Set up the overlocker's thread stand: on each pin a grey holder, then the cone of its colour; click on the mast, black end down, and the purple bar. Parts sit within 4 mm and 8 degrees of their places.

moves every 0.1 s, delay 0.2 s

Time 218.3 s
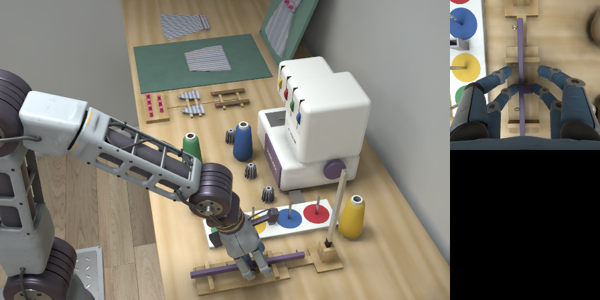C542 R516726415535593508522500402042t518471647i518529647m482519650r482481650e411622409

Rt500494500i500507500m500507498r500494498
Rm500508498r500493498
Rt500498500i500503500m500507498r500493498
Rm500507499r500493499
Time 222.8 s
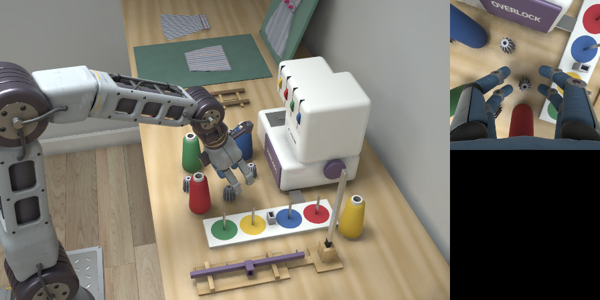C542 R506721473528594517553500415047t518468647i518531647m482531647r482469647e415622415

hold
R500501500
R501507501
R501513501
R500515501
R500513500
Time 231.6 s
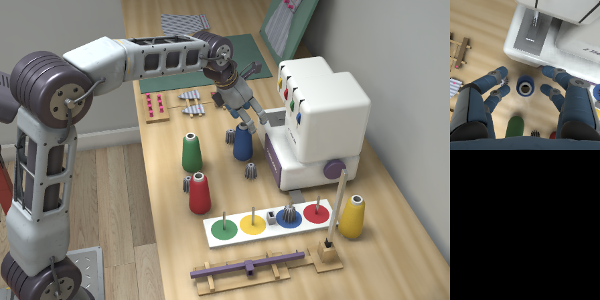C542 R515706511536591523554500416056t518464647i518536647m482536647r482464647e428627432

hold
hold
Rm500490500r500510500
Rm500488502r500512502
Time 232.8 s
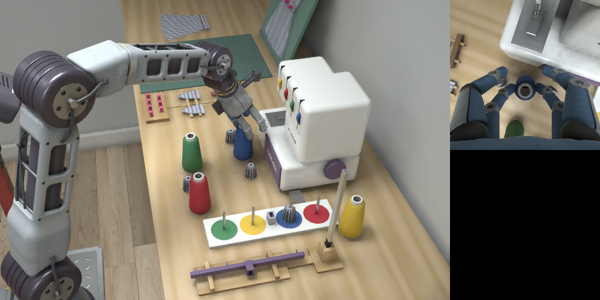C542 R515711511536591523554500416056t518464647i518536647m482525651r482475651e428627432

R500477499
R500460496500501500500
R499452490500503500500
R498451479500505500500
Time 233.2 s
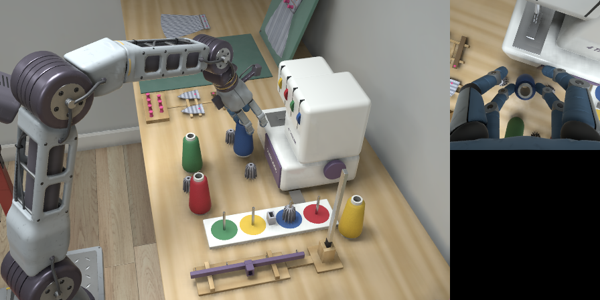C542 R515705511536591523554500416056t518464647i518536647m482525651r482475651e428627432

R497458467500505500500
R497472455500505500500
R497485447500506500500
R502495444500506500500
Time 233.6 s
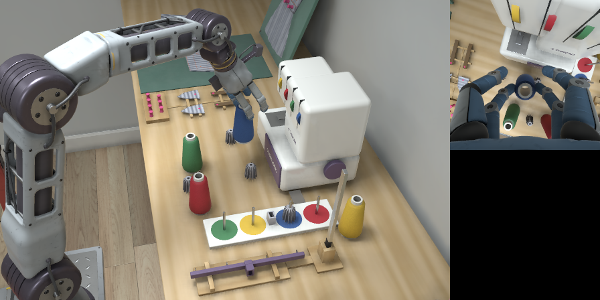C542 R515686501537591521549500413056t518464647i518536647m482525651r482475651e422625425

R508498444500506500500
R518500446499506500500
R526500450499506500500
R535501455499506500500
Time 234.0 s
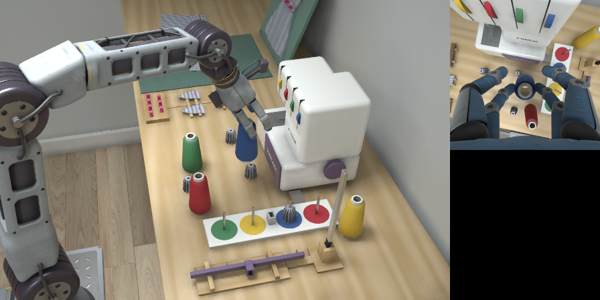C542 R517684478539590518541501409056t518464647i518536647m482525651r482475651e414622416

R539501459500506500500
R541504463500505500500
R537507467500504500500
R526513478
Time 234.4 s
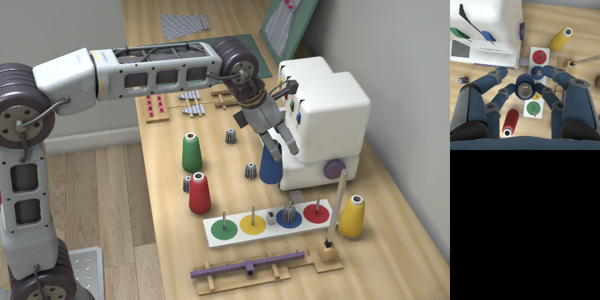C542 R532685461540591515534501406056t518464647i518536647m482525651r482475651e418623415

R513515489499501499500
R504510497499501499500
hold
hold
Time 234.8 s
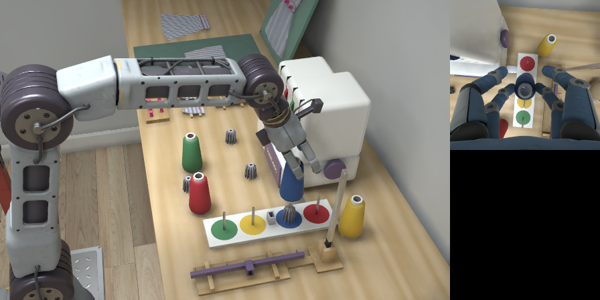C542 R541690453540591513531500405056t518464647i518536647m482525651r482475651e426624416

hold
R500509500
R500519500
R500529499
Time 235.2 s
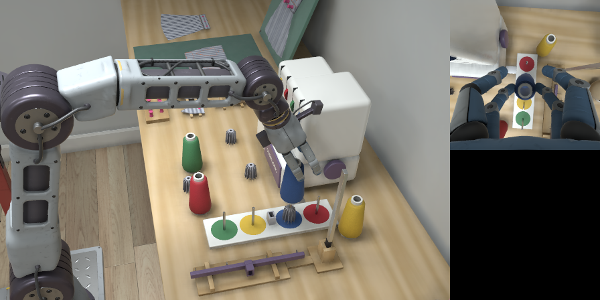C542 R541690453541590513531500405056t518464647i518536647m482525651r482475651e426624416

R499532499
R500529500
R500522500
R500515500
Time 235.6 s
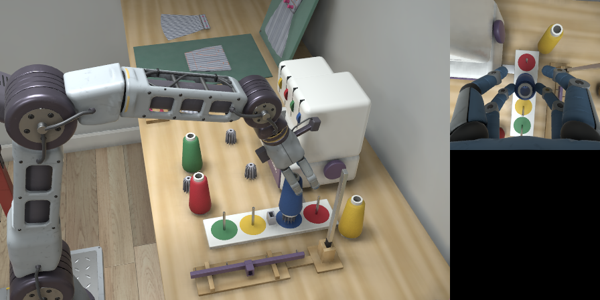C542 R541702453541590513531500405056t518464647i518536647m482525651r482475651e427624416

R500510500
hold
R500501500
hold
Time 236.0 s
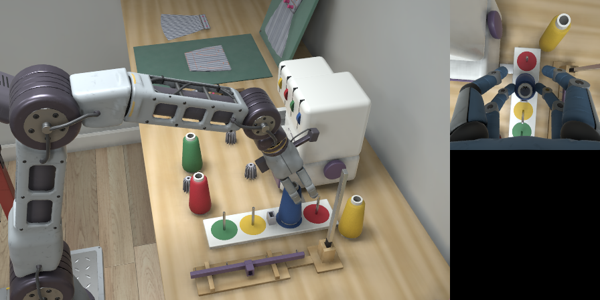C542 R541707453541590513531500405056t518464647i518536647m482525651r482475651e429625417

hold
Rm500491498r500508498
Rm500499500r500501500
Rt500499500i500501500m500501500r500499500
R500500500
Rt500498500i500502500m500501500r500500499
Rt500498500i500502500m500501499r500499499
Rt500495500i500506500m500505499r500496499
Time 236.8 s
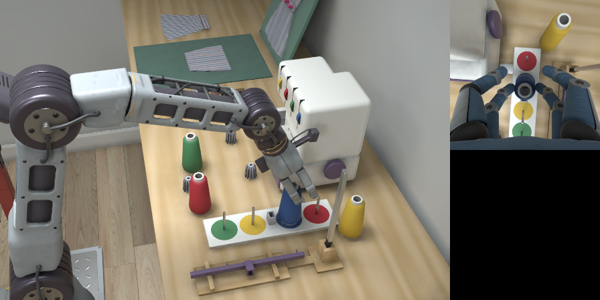C542 R541707453541590513531500405057t518463647i518537647m482527652r482473651e429625417

Rt500493500i500507500m500503497r500496498
Rt500496500i500505500m500502497r500497497
Rt500499500i500501500m500502497r500497497
R500498500t500502500i500498500m500502498r500499498
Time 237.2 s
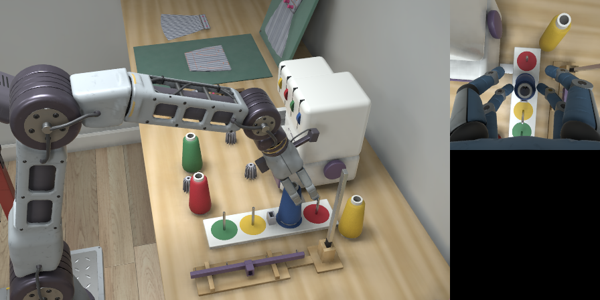C542 R541707453541590513531500405069t518457647i518543647m482529649r482470649e429625417

R500488500t500505500i500494500
R497478501t500508500i500491500
R485477508500501501500i500490500
R472485515499502502500t500510498i500485497m500484496r500516496
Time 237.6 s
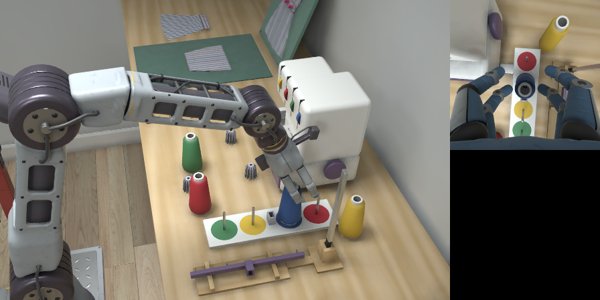C542 R541704453541590513531500405064t518460647i518540647m482531647r482469647e428625416

R461498522499503503500t500501500i500499500m500500499r500500499
R457512528499503504500t500502500i500500501m500503500r500497500
R463519536499504505500
R473522543499504506500
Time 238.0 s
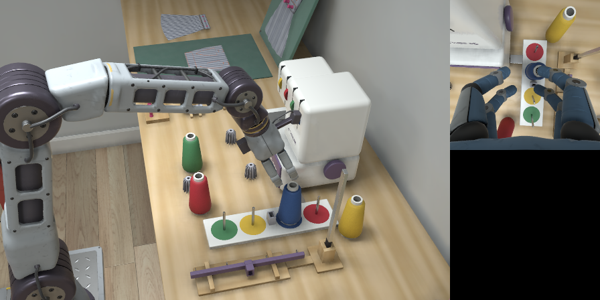C542 R529700459538592511528500404046t518468646i518530646m482525645r482475645e421623415

R487522550499504506500
R499521552500504505500
R506524550500503504500
R507526543500503503500
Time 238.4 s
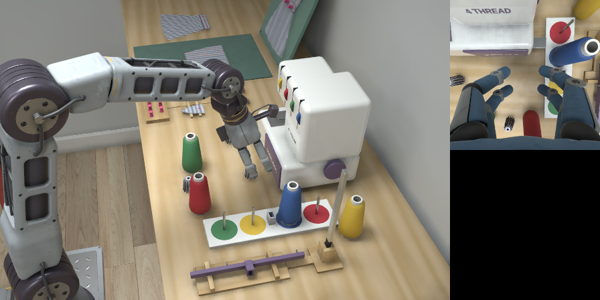C542 R519709477532594507522500403047t518468646i518531647m482531646r482469646e421624420

R505526526
R502522510
R501513501
hold
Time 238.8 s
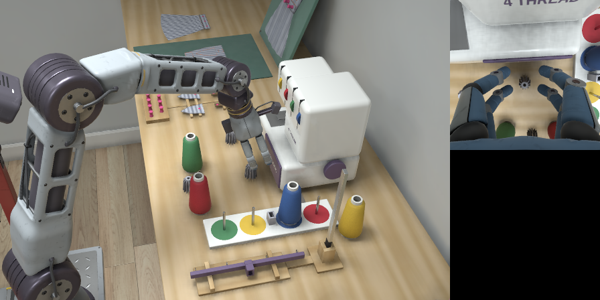C542 R521719491529596505519500402047t518468646i518531647m482531646r482469646e432628431

hold
R500500500500500501500
hold
R500500500
R500501500
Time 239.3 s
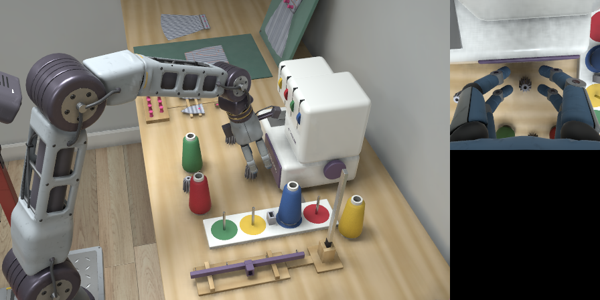C542 R521721491529596506519500402047t518468646i518531647m482531646r482469646e433628432

R500507500
R500513501
R500516501
R500513500
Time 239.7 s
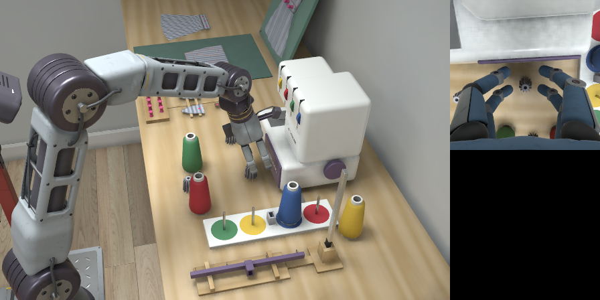C542 R521722491529596506519500402047t518468646i518531647m482531646r482469646e434628432

R500508500
hold
hold
hold
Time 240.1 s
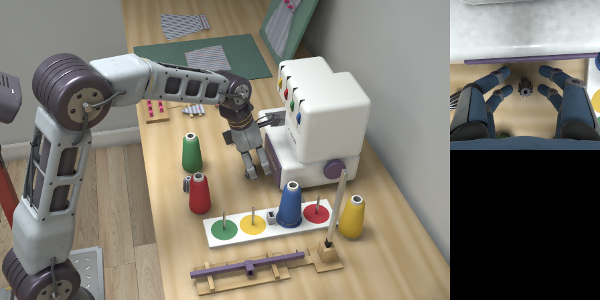C542 R521728491529596506519500402047t518468646i518531647m482531646r482469646e435629433

Rm500488501r500512501
Rm500489502r500511502
Rm500488502r500512502
Rm500486499r500514499
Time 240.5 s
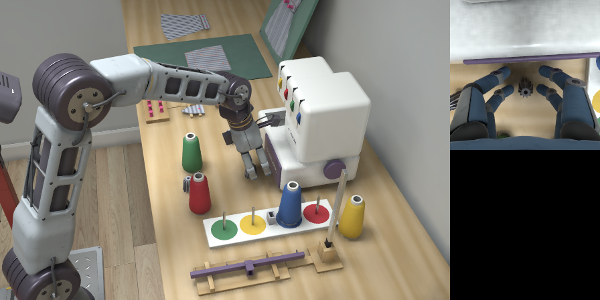C542 R521728491529596506519500402047t518468646i518531647m482526647r482474647e435629433

Rm500484498r500515498
Rm500483496r500517497
Rm500483496r500517496
hold
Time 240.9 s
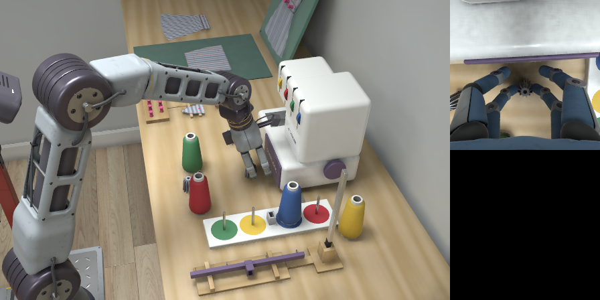C542 R521727491529596506519500402047t518468646i518531647m482519650r482481649e435629433

Rm500483495
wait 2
R500490500
R500477498
R499461493500502499500
R499454485500503500500
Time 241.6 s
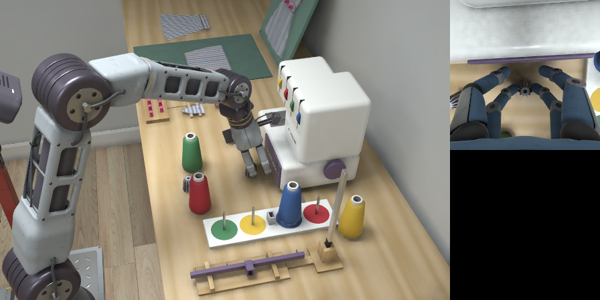C542 R521725491528596506519500402047t518468646i518531647m482519650r482481650e435629433

R497453473500504500500
R496461462500504500500
R495470453500504500500
R496479448500505500500
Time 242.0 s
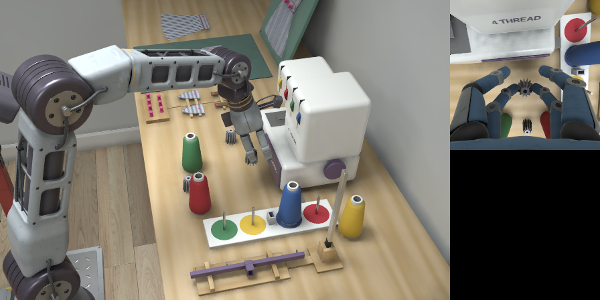C542 R520707484529596505515500401047t518468646i518531647m482519650r482481650e429626427

R502483446499505500500
R511483449499505500500
R526484459499506501500
R539483471500506500500
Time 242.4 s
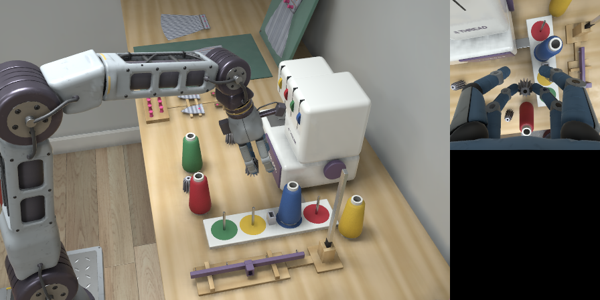C542 R521698463530595503508500400047t518469646i518531647m482519650r482481650e420623417

R550486486500505500500
R555488496500505500500
R557499504499505500500
R553510505499505499500
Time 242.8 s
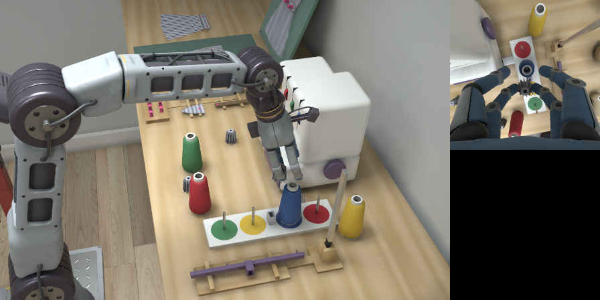C542 R537692453529596501501501400047t518469646i518531647m482519650r482481650e428625418

R541527505500504499500
R527537503500503499500
R513536502
R505527501500501500500
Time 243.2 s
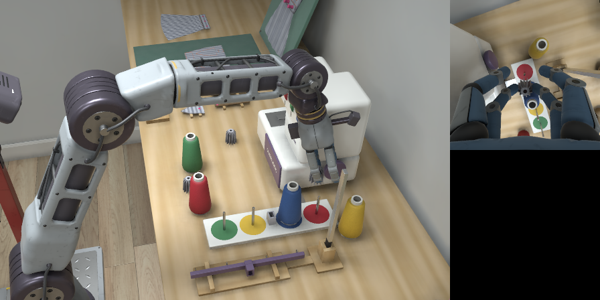C542 R557698455529596499494500400047t518469646i518531647m482519650r482481650e448632424

R500514500
R500506500
hold
hold
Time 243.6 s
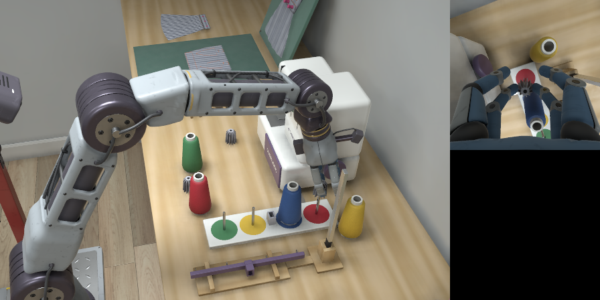C542 R559708455529596498493500400047t518469646i518531647m482519650r482481650e452634425

R500503500
R500506500
R500509500
R500510500
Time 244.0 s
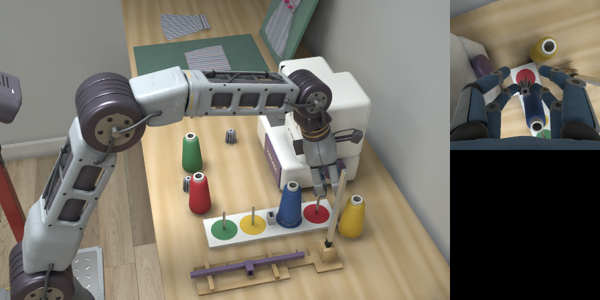C542 R559708455529596498493500400047t518469646i518531647m482519650r482481650e452634425

R500517500
R500523500
R500528500
R500528500
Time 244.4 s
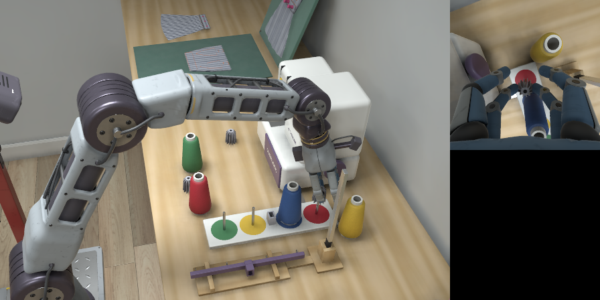C542 R559714455529596498493500400047t518469646i518531647m482519650r482481650e453635426

R500522500
R500514500
R500506500
hold
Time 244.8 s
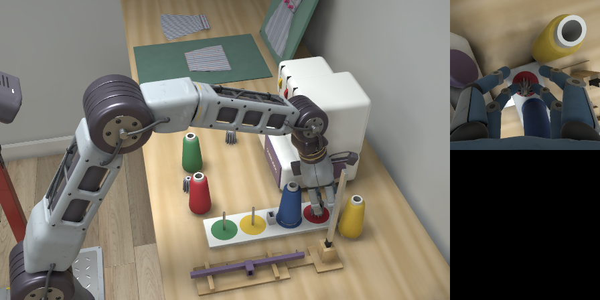C542 R559724455529596498493500400047t518469646i518531647m482519650r482481650e455636426

hold
Rm500487496r500513496
Rm500496499r500504499
R500500500m500501500r500499500
Rt500499500i500501500
Rt500498500i500502500r500499500
Rm500501500
Rt500496500i500504500m500503499r500497499
Rt500495500i500505500m500505498r500496498
Ri500503499m500504497r500496497
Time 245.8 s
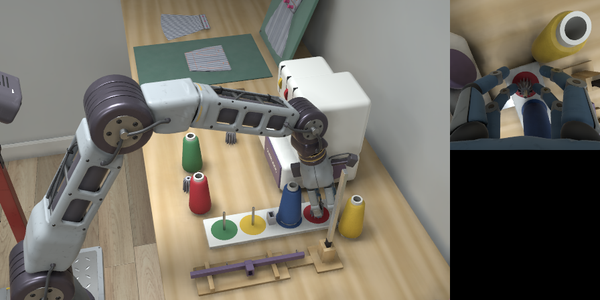C542 R559724455529596498493500400049t518467646i518532647m482521651r482479651e455636426

Rt500499500i500501500m500504498r500496498
R500498500m500506498r500493498
R500489500t500496500i500503500m500510499r500489499
R499476500t500496500m500509499
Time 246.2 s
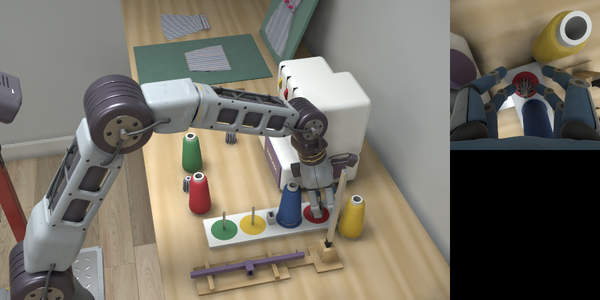C542 R559724455529596498493500400057t518463646i518536647m482526648r482475648e455636426

R497461499500497499500t500498500i500502500
R493452498500494498500t500501500i500499500
R484449495500491498500t500502500i500498500
R473454492500489498500t500503500i500498500
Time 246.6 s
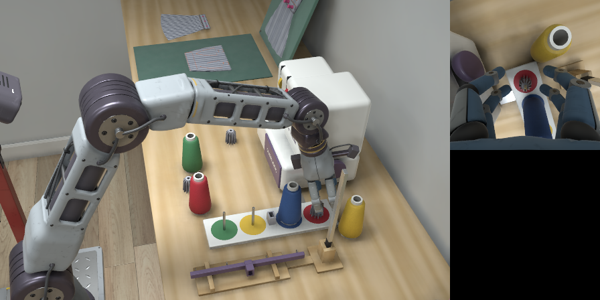C542 R558716455529596499494500400063t518460646i518538647m482535647r482465647e452635425

R461466489500488498500t500503500
R452478487500488497500
R447491487500487497500
R444497490500486497500t500501500
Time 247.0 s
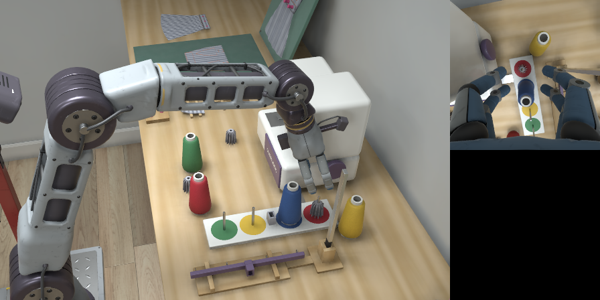C542 R548697452532595503509500400058t518463646i518537647m482536646r482464647e439628420

R444501497500486498500
R443500504501486498500
R445500512501487498500
R447500518501487498500
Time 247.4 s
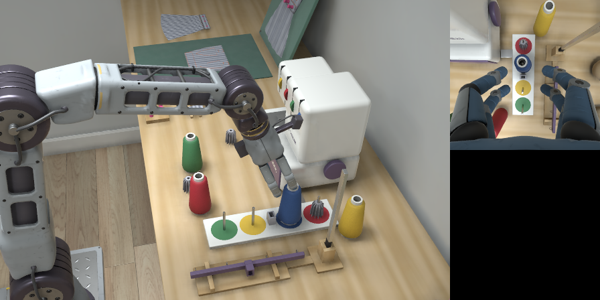C542 R526695448536593510528500404057t518464646i518537647m482536646r482464647e415622412

R449501525501488499500
R451502528501488499500
R455507529501490499500
R461512526501492499500
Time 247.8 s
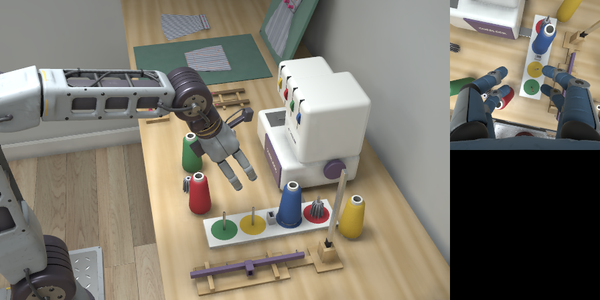C542 R504695454536591518544500410057t518464646i518536647m482536646r482464647e396622405

R476517516501495500500
R490518506
R499513501
hold
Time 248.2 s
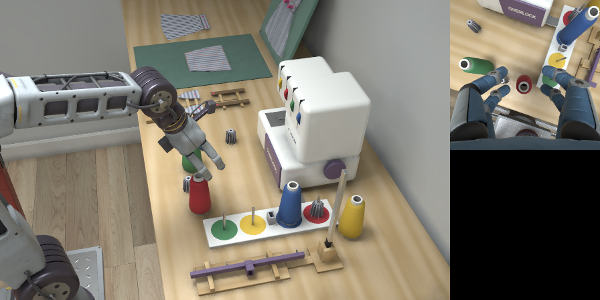C542 R488699464536591523555499416057t518464646i518536647m482536646r482464647e388623398

hold
hold
R501510500
R501519500
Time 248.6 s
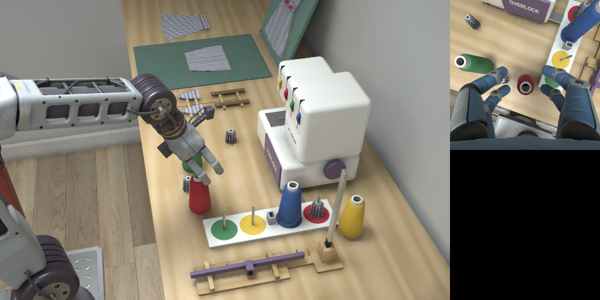C542 R488702464535591523555500416057t518464646i518536647m482536646r482464647e389623399

R501522500
R500518500
R500511500
hold
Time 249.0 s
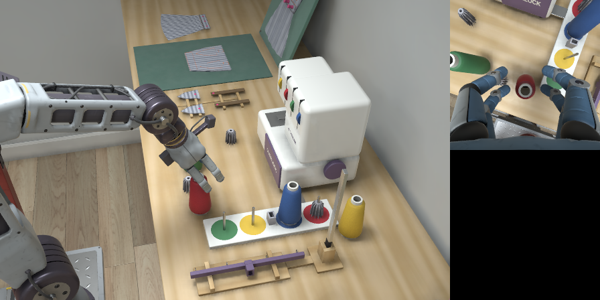C542 R488709464535591523555500416057t518464646i518536647m482536646r482464647e391623400

hold
Rm500490500r500510500
Rm500488503r500512502
Rm500488502r500512502
Rm500487501r500513501
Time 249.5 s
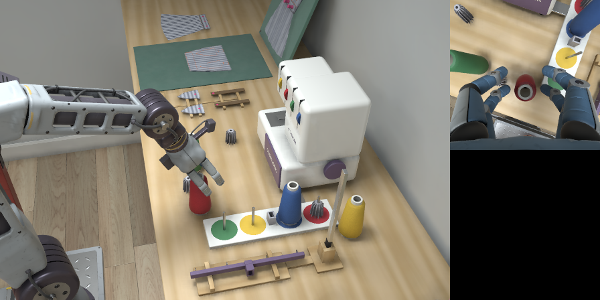C542 R488711464535591523555500416057t518464646i518536647m482534647r482466647e391623400

Rm500484499r500515499
Rm500483498r500517498
Rm500482497r500518497
Rm500483496
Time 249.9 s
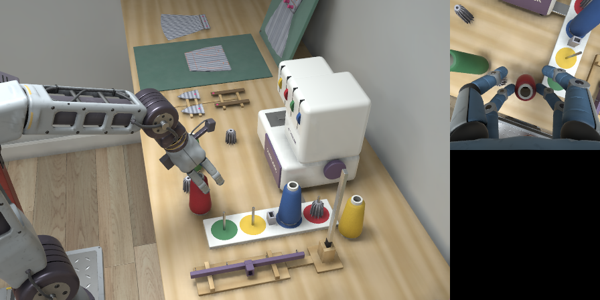C542 R488711464535591523555500416057t518464646i518536647m482526650r482475650e391623400

hold
hold
R500490500
R501477500
R505461497500501499500
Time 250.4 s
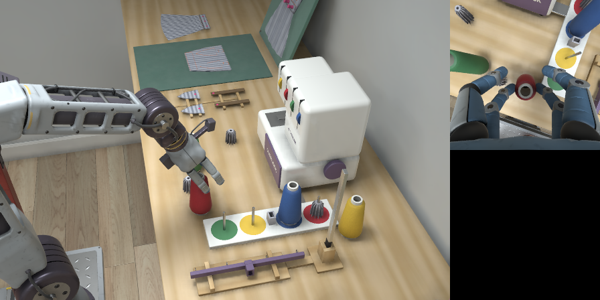C542 R488710464535591523555500416057t518464646i518536647m482525651r482476651e391623400

R512452492500503500500
R523452485500504500500
R533459480500504500500
R541470475500505500500
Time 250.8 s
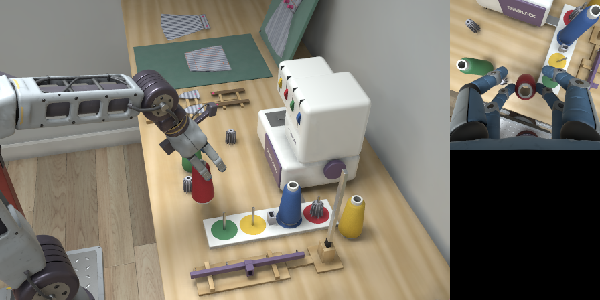C542 R491697463536591523553500415057t518464646i518536647m482525651r482475651e389623399

R545478473500505500500
R550484475499505500500
R553484480499505499500
R555485488500506499500
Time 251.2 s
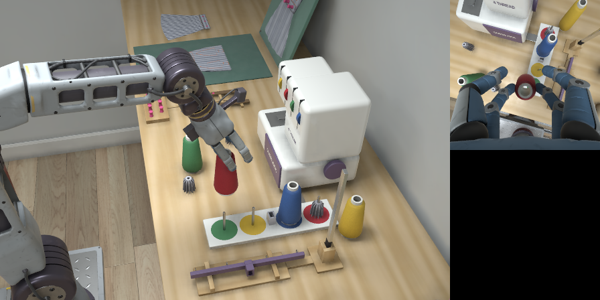C542 R506683454537591521548501412057t518464646i518536647m482525651r482475651e395622405

R556484495500506500500
R556485504500505500500
R556488511500505499500
R554496515500505499500
